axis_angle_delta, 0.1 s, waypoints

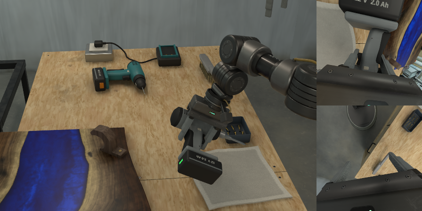R 384 49 341, 0 0 -100, 0 100 0, 110. L 308 642 137, 27 35 -90, 72 55 43, 59. Camera -239 1454 851, 54 -66 -52, -77 -64 0

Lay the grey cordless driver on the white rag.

right position: -0.1 -0.2 0.0; rotation: 0.99 -0.12 0.05 0.1
left position: -4.1 -4.4 -3.5; rotation: -0.35 0.87 0.33 15.8; gripper: 4.9
